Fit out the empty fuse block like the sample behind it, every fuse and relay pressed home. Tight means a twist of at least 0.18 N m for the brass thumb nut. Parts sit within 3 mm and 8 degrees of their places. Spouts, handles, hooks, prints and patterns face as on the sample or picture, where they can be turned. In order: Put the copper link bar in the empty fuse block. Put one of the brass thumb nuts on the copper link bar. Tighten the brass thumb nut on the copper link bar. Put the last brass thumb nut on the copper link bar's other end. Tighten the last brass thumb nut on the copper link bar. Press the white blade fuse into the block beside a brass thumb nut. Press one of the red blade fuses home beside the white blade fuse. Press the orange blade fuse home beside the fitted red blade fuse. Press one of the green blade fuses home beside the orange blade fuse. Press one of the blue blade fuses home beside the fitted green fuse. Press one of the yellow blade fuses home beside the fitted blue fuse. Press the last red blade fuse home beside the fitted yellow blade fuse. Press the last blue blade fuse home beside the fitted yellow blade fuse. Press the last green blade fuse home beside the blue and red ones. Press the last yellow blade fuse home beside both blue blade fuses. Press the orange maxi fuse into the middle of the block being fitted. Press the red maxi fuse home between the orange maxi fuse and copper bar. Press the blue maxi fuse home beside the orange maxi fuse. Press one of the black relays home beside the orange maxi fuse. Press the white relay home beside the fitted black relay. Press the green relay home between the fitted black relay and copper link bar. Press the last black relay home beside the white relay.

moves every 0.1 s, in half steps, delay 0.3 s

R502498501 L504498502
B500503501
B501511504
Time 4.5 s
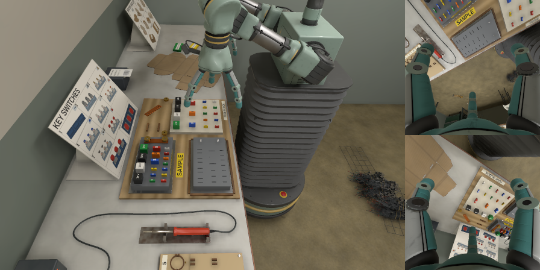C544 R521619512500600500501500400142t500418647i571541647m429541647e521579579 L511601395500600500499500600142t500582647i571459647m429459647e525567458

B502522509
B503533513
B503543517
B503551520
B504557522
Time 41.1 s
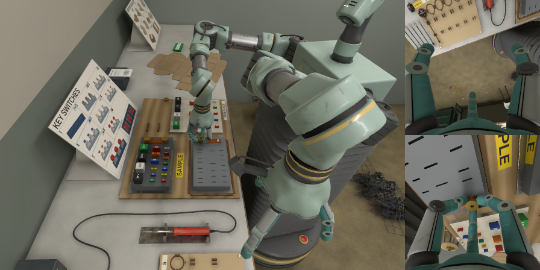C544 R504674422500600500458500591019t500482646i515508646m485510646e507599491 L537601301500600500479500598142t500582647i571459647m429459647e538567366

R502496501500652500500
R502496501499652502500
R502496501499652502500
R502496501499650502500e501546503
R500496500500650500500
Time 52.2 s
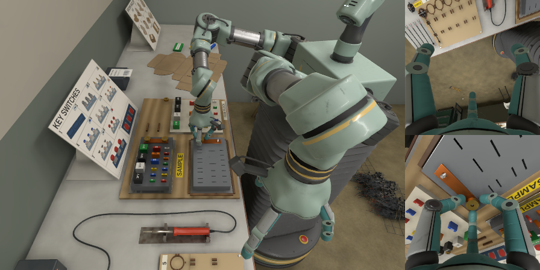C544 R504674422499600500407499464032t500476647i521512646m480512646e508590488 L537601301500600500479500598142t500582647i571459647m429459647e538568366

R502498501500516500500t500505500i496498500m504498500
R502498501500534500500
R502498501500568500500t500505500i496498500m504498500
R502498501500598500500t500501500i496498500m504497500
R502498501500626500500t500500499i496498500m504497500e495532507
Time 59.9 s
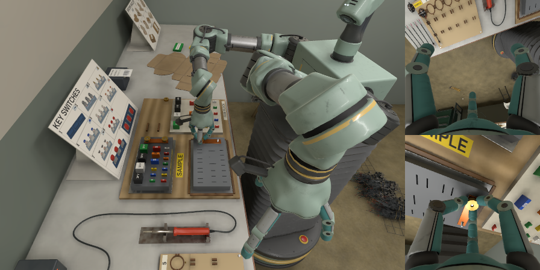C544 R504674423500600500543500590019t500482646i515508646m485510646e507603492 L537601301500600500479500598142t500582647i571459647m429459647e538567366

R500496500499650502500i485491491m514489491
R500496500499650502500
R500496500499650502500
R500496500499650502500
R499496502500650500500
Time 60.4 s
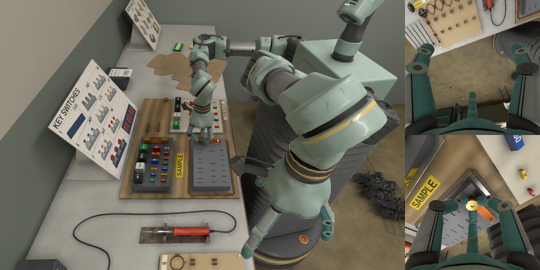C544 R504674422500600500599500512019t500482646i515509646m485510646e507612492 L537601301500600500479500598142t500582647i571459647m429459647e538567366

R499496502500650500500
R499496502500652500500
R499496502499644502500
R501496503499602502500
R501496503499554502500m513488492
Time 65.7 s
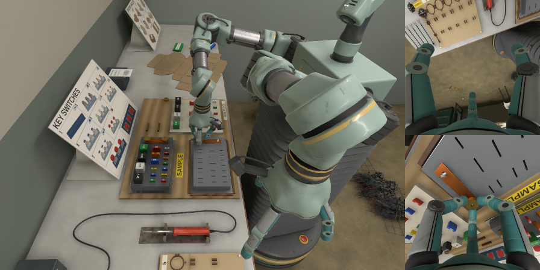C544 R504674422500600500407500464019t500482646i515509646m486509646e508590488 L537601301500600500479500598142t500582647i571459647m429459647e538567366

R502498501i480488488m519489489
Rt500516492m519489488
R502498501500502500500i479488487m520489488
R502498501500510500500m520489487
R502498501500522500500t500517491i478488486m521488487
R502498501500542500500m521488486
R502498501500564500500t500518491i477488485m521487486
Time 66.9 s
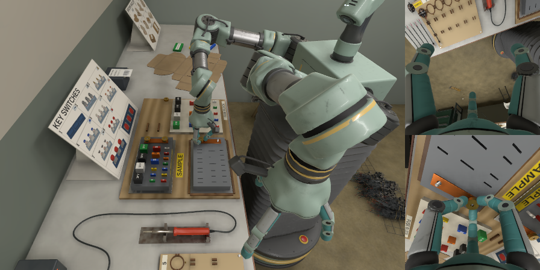C544 R504674423500600500401500511019t500482646i515509646m486509645e507592489 L537601301500600500479500598142t500582647i571459647m429459647e538567366

R502498501500598500500
R500496500500598500500
R500498500499600502500
R500498500499600502500e498528506
R500498500499600502500
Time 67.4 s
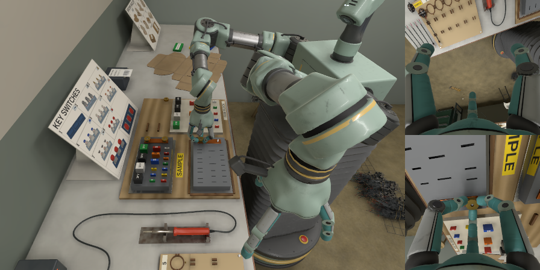C544 R504674423500600500428500569019t500482646i515509645m486509645e507595490 L537601301500600500479500598142t500582647i571459647m429459647e538567366

R499498502500598500500
R499496502500598500500
R499496502499598502500
R499498502499600502500
R499498502499600502500
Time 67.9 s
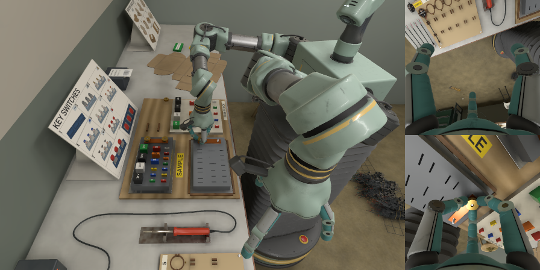C544 R504674423500600500492500600019t500482646i514509645m486509646e507600491 L537601301500600500479500598142t500582647i571459647m429459647e538568366

R499498502500600500500
R499496502500598500500
R499496502500598500500
R499498502499598502500
R499496502499600502500
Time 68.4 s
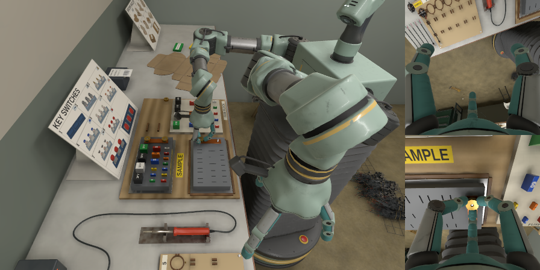C544 R504674422500600500561500579019t500482645i514509645m485509646e507605492 L537601301500600500479500598142t500582647i571459647m429459647e538568366

R499498502499600502500i476488484m524486483
R499496502500600500500
R501496503500598500500
R501496503500598500500
R501496503500598500500e503534499
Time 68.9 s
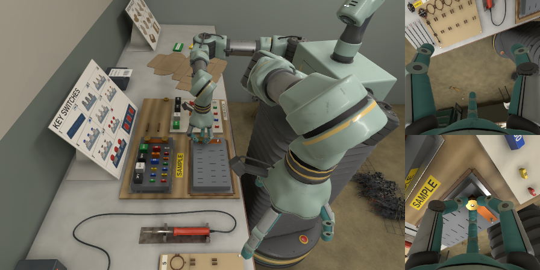C544 R504674422500600500598500518019t500483645i515509646m486510646e507611492 L537601301500600500479500598142t500582647i571459647m429459647e538568366

R501498503500600500500
R501498503500600500500i473490484m522483484
R501496503500600500500
R501496503500600500500i472492483m520480484
R501496503500596500500
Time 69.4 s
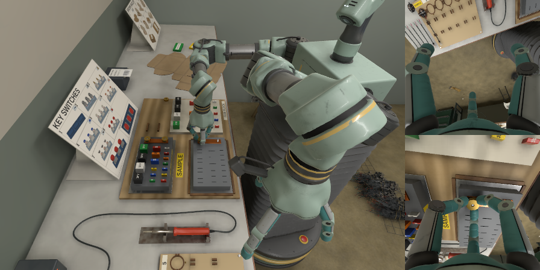C544 R504674422500600500582500442019t500483645i516507646m488513645e507617492 L537601301500600500479500598142t500582647i571459647m429459647e538568366

R502496501499578502500i471495483m518477484
R500496500499556502500i471498485m516475485
R498496499499542502500i471501485m515472484
R502498501500498500500
Ri471503485m514471484
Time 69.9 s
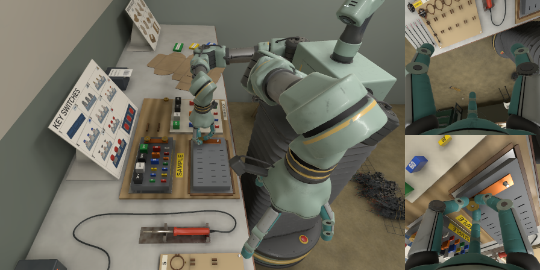C544 R504674423500600500535500407018t500484645i516503645m490516645e508623492 L537601301500600500479500598142t500582647i571459647m429459647e538568366

Rm514470484
Ri471503486m514470484
hold
R502498501m515470483
Rt500519490i483490489m515470483
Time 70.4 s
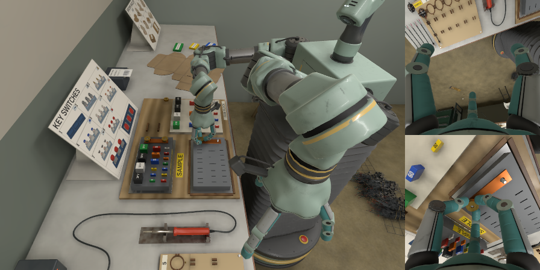C544 R505674423500600500533500406018t500484645i515505645m488515645e508623492 L537601301500600500479500598142t500582647i571459647m429459647e538568366

Rt500520489i500488498m514471483
Ri502487500
Ri503487500
Rt500511495i500496500m508485493
R503500508t500501500i500501499m500501500
Rt500499500i502501499m498501500
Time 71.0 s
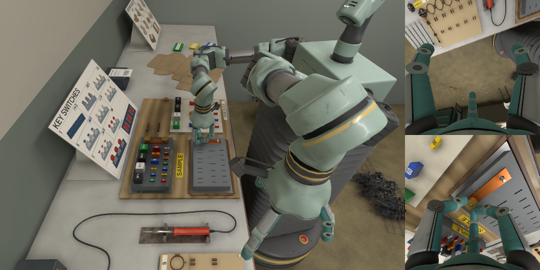C544 R504674422500600500533500406018t500480646i497515640m488511645e508622492 L537602300500600500479500598142t500582647i571459647m429459647e538568366

Rt500498500i503501500m497501500
Rt500496500i504501501m496500500
Rt500493500i514504503m492501500
Ri522502506m491500500
Ri525502507m492500500
Ri518497505m496499500
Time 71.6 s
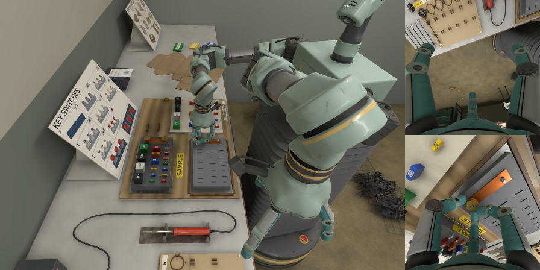C544 R505674423500600500533500406030t500475646i504519640m481515646e508622492 L537601301500600500479500598142t500582647i571459647m429459647e538568366

Ri508495502
Ri501495501m500500501
hold
R502488501i499499500
R500474500
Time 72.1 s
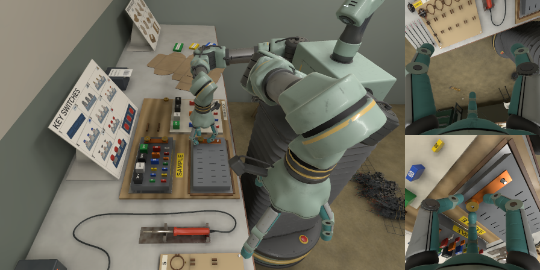C544 R505674423500600500533500406041t500473646i525515646m475514646e508622492 L537601301500600500479500598142t500582647i571459647m429459647e538568366

R498464506500494500500
R492464514500482500500
R484474532500460500500
R474484552500436500500
R462492569500412500500
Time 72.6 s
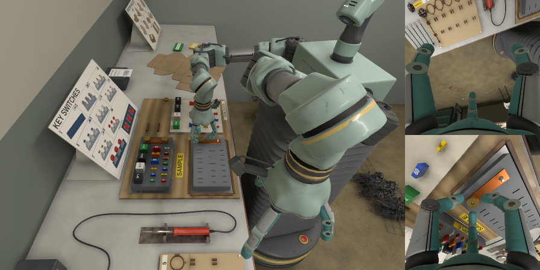C544 R504670423500600500537500407040t500473646i524514646m476514647e507619493 L537601301500600500479500598142t500582647i571459647m429459647e538568366

R454496583500394500500
R450498592500382500500
R448498597500374500500
R448496597500372500500
R446496597500372500500
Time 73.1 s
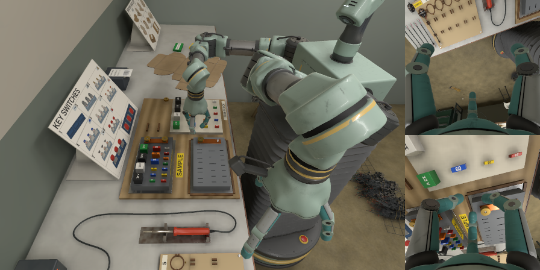C544 R496668438500600500585500447040t500473646i524514646m476514647e509611506 L537601301500600500479500598142t500582647i571459647m429459647e538568366

R446496597499372502500
R448498597499372502500
R449498596500372500500
R449498596500372500500
R447496595502372501500
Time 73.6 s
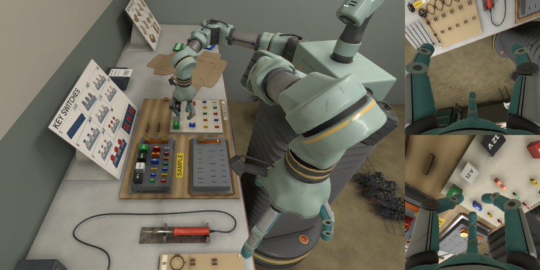C544 R483668461500600500589500546040t500473646i524514646m476514647e515603522 L537601301500600500479500598142t500582647i571459647m429459647e538568366

R449496594501374503500
R448496591501376503500
R450496592500378500500
R451500590500380500500
R453506586500384500500
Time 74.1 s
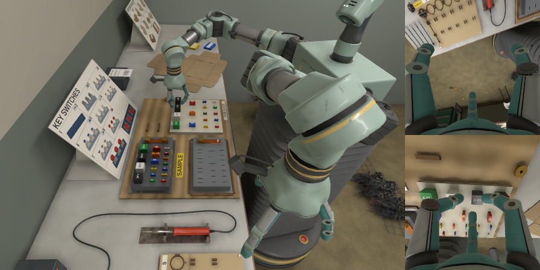C544 R471668481500600500517500598040t500473646i524514646m476514647e520598530 L537601301500600500479500598142t500582647i571459647m429459647e538568366

R458516578501394503500
R464532565501408503500
R474542552502428501500
R483542536500450500500
R489532521500468500500
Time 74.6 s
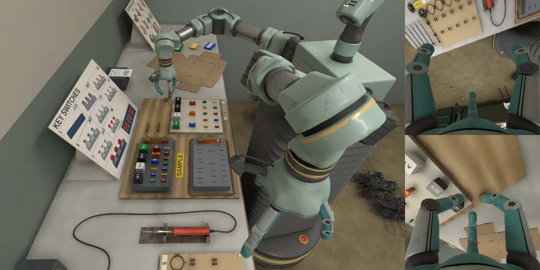C544 R462671497500600500448500585040t500473646i524514646m476514647e522598533 L537601301500600500479500598142t500582647i571459647m429459647e538568366

R496518509
hold
hold
hold
hold
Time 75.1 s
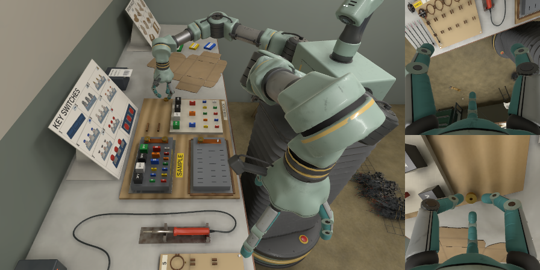C544 R459678502500600500429500570040t500473646i524514646m476514647e521602532 L537601301500600500479500598142t500582647i571459647m429459647e538568366

hold
hold
R503496497
hold
hold
R503496497
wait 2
R505510498t500501500i499499500m503498499
R505522498i497498500m504497499
R505528498t500508498i489493496m512493495
R503520499t500501500i499499499m502499499
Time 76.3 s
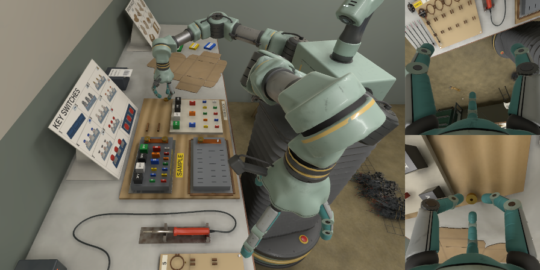C544 R459678501500600500429500570039t500473646i524514646m476514647e521602532 L537601301500600500479500598142t500582647i571459647m429459647e538568366

R503510499t500508498i490494496m510494496
Rt500499501i503502502m496502502
Rt500505498i494496498m506497498
Rt500497502i505503503m495503503
R503498499i504502502
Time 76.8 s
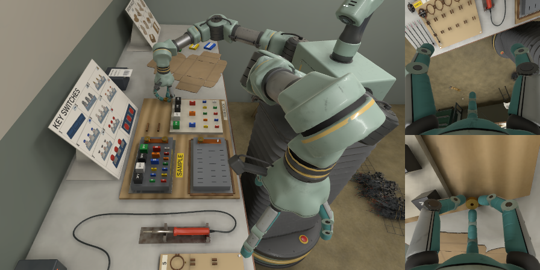C544 R460683501500600500429500570023t500479645i516509644m484509644e521604532 L537601301500600500479500598142t500582647i571459647m429459647e538568366

Ri505503502m494503502
Rt500504501i497498501m503498501
Rt500506500i496498500m504498500
Rt500506500i495497500
Rt500504499m503499499
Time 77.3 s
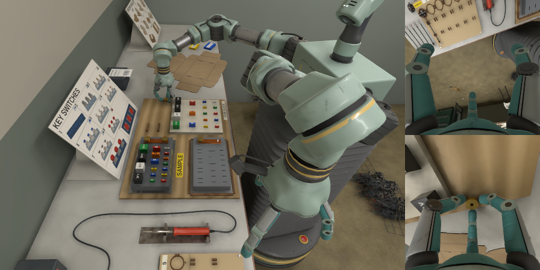C544 R460683501500600500429500570031t500477647i520512647m480511647e521604532 L537601301500600500479500598142t500582647i571459647m429459647e538568366

Rt500505498i493496497m507496497
Rt500510495i487493493m513492493
Rt500513493i483490490m516490491
hold
hold
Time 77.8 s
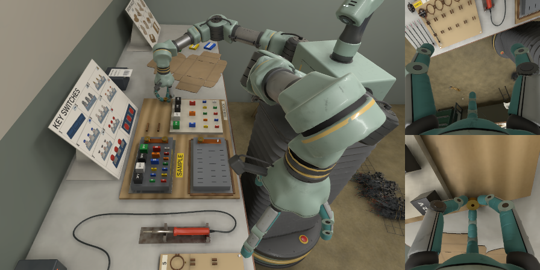C544 R460683501500600500429500570021t500482647i516509647m484509646e521604532 L537601301500600500479500598142t500582647i571459647m429459647e538568366

Ri485491491
Rt500511495
hold
hold
R503486499
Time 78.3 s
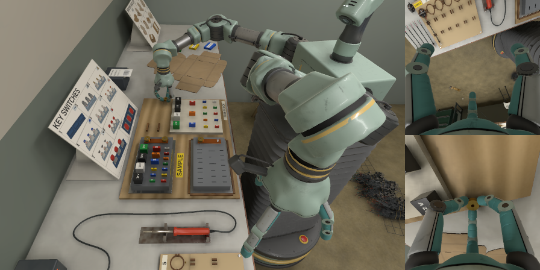C544 R460683501500600500429500570019t500483646i515509646m484509646e521604532 L537601301500600500479500598142t500582647i571459647m429459647e538568366

R506474496500498500500
R514452487500492500500
R525434472502486501500
R542426448502474501500
R560430425500464500500
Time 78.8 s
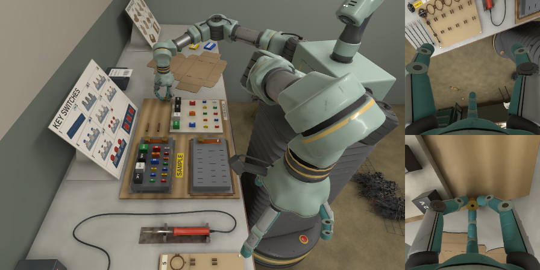C544 R460680501500600500428501569019t500483646i515509646m484509646e522603532 L537601301500600500479500598142t500582647i571459647m429459647e538568366

R577450405500452500500
R590468390500444500500
R596486382500440500500
R597492378500438500500
R597496378500438500500
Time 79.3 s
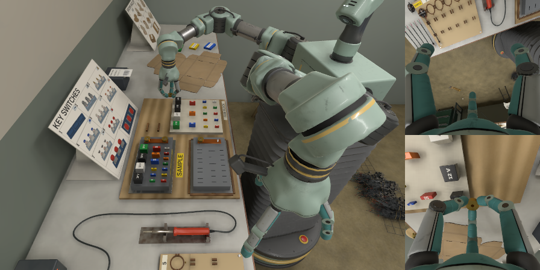C544 R471668487499600500414499551019t500483646i515509646m484509646e523595533 L537601301500600500479500598142t500582647i571459647m429459647e538568366

R597498378500438500500
R599498379499438497500
R599498379499438497500
R599498379501438498500i486491492m516492491
R596498380500440500500
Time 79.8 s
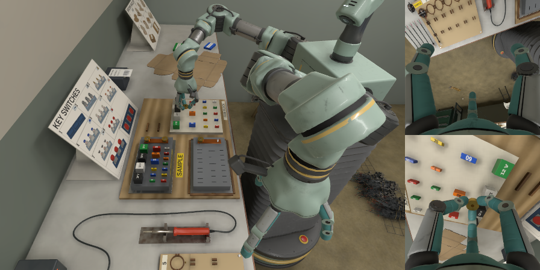C544 R493667459499600500400499502019t500483646i515509646m484509646e517592523 L537601301500600500479500598142t500582647i571459647m429459647e538568366

R592498385500442500500
R586498395498446499500
R572500411498454499500
R560502430498464499500
R543506451500474500500
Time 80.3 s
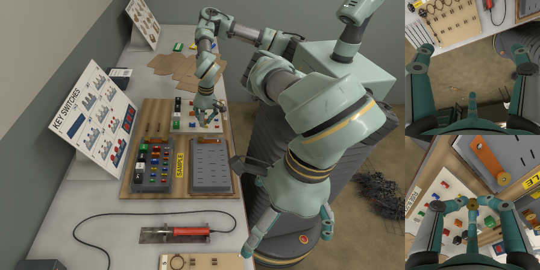C544 R511667436499600501407499463019t500483646i516509646m485509646e510590501 L537601301500600500479500598142t500582647i571459647m429459647e538568366

R528510469500482500500
R516508483
hold
R503498499498500499500
hold
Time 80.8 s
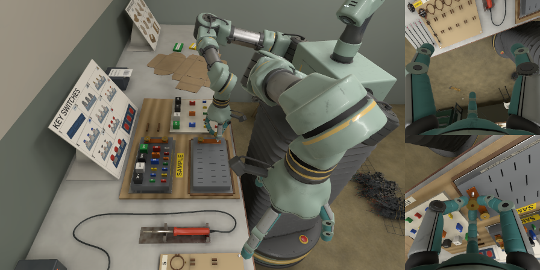C544 R521669423499600500418500442019t500483646i516509646m485509646e508591488 L537601301500600500479500598142t500582647i571459647m429459647e538568366

hold
R501498503
hold
hold
R500500504
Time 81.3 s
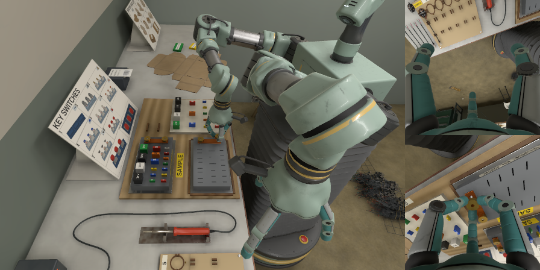C544 R521669422500600500419500442019t500483646i516509646m485509646e508591489 L537601301500600500479500598142t500582647i571459647m429459647e538568366

hold
hold
hold
hold
hold
hold
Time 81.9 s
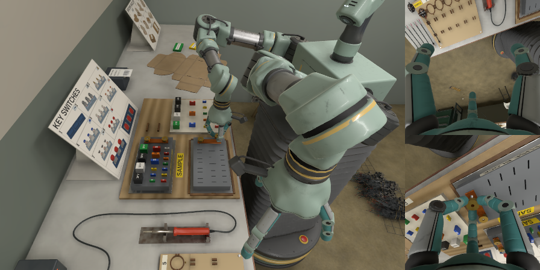C544 R521669423500600500418500442019t500483646i516509646m485509646e508591489 L537601301500600500479500598142t500582647i571459647m429459647e538568366

hold
hold
R502496501
Rm514491492
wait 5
R506500500
R508504501
R508508501
R506510502
R504510502
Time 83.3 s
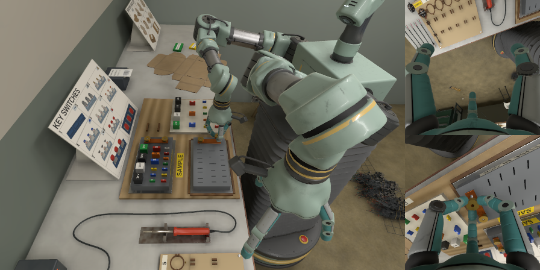C544 R521669423500600500418500442019t500483646i515509646m485509646e508591489 L537601301500600500479500598142t500582647i571459647m429459647e538568366

R504510502
R504510502
R502510501
R502506501
hold
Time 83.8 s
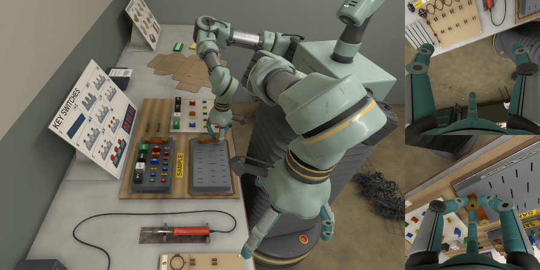C544 R522672423500600500418500442019t500483646i515509646m485509646e507593489 L537601301500600500479500598142t500582647i571459647m429459647e538568366

Rt500510495i488492493m513493493
Rt500511495i487492493m515492492
Ri486491492
Rm516491491
R504498500500508500500
R504498500500522500500
R504498500500550500500
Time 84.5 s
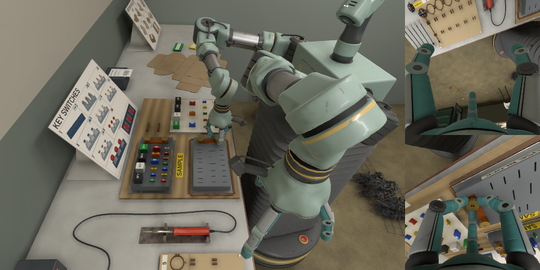C544 R522673423500600500418500442019t500483646i515509646m484509646e507594488 L537601301500600500479500598142t500582647i571459647m429459647e538568366

R503498499500582500500
R503498499500612500500
R503498499500634500500
R503498499500646500500
R503498499500650500500e497550507
